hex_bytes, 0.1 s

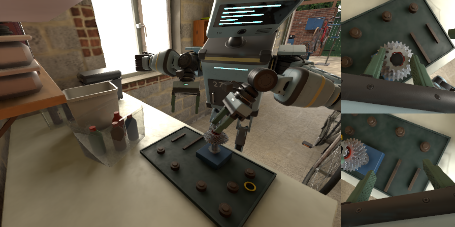R 46 301 598, -12 83 -55, -98 0 21, 90. L 158 315 492, -59 81 1, 2 0 100, 47. Base. Camera 480, -2 46 89, 100 5 0

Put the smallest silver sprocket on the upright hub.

8008008008008008002F57F980280C800800800A3B800800800
